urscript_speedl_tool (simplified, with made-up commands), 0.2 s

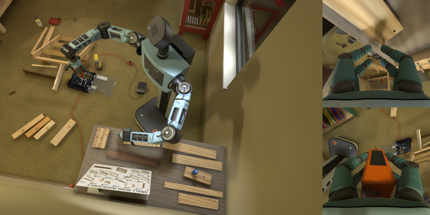R -519 1209 811, -1 100 2, -86 -2 51, 34, tips 19 -23 130, 19 27 131, -19 24 131, -19 -25 131. L -157 1379 384, -18 93 32, -80 6 -59, 18, tips 18 17 130, 19 -18 131, -19 -18 131, -19 18 131. Base. Camera 1441, 7 91 40, 100 -8 0

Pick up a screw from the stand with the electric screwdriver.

right: speedl(in_tool([0.000, 0.000, 0.000, 0.00, 0.00, 0.00]), a=5)
right: rq_move(212)
right: set_thumb([0.000, 0.000, 0.000])
right: set_index([0.000, 0.000, 0.000])
right: set_middle([0.000, 0.000, 0.000])
right: set_ring([0.000, 0.000, 0.000])
left: speedl(in_tool([0.011, 0.002, 0.023, 0.00, 0.00, 0.00]), a=5)
left: rq_move(209)
left: set_thumb([0.000, 0.000, 0.000])
left: set_index([0.000, 0.000, 0.000])
left: set_middle([0.000, 0.000, 0.000])
left: set_ring([0.000, 0.000, 0.000])
set_base([0.000, 0.000, 0.00])
